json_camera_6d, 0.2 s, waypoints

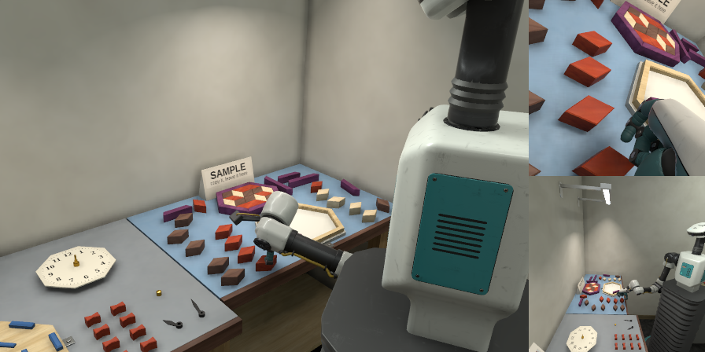R 5 218 1257, -2 92 39, -12 -39 91, 29, tips 16 17 107, 16 77 108, 6 44 74, -10 41 66, -21 39 60. Base. Camera 730, 2 -92 -39
{"arm": {"position": [0.005, 0.218, 1.257], "rotation": [-0.992, 0.028, -0.119, -0.120, -0.393, 0.911], "gripper": 0.029, "thumb": [0.016, 0.017, 0.107], "index": [0.016, 0.077, 0.108], "middle": [0.006, 0.044, 0.074], "ring": [-0.010, 0.041, 0.066], "little": [-0.021, 0.039, 0.060]}, "base": [0.000, 0.000, 0.000]}

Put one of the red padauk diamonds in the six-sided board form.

{"arm": {"position": [0.005, 0.232, 1.264], "rotation": [-0.992, 0.027, -0.120, -0.121, -0.394, 0.911], "gripper": 0.025, "thumb": [0.017, 0.022, 0.107], "index": [0.017, 0.072, 0.108], "middle": [0.006, 0.044, 0.074], "ring": [-0.010, 0.041, 0.065], "little": [-0.021, 0.039, 0.060]}, "base": [0.000, 0.000, 0.000]}
